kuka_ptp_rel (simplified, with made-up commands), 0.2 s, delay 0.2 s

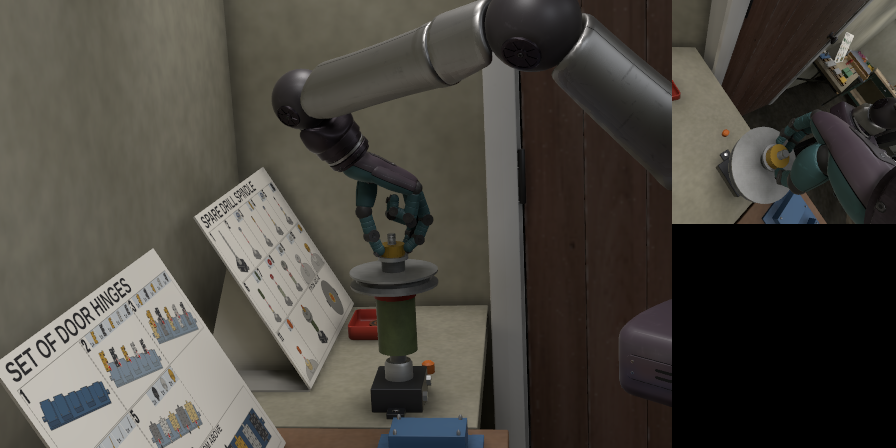R joints -61 49 -52 72 8 98 124, 492 186 227, -1 0 -100, -38 -93 1, 28, tips 7 25 124, 24 70 126, 6 66 125, -10 42 56, -22 42 51. Torso joints 674. Base. Camera -563 1080 559, 78 -59 -21, -61 -79 -7

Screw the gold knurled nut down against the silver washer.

PTP_REL {A1 -3.30, A2 -5.90, A3 -0.25, A4 3.38, A5 -7.18, A6 -5.57, A7 -10.16}
GRIP(45.3)
SET_thumb({thumb_x 1.2, thumb_y 1.4, thumb_z 1.1})
SET_index({index_x 0.0, index_y -1.2, index_z 0.0})
SET_middle({middle_x 0.1, middle_y -0.8, middle_z 1.0})
SET_ring({ring_x 0.0, ring_y -0.7, ring_z 4.7})
SET_little({little_x -0.2, little_y -0.3, little_z 2.9})
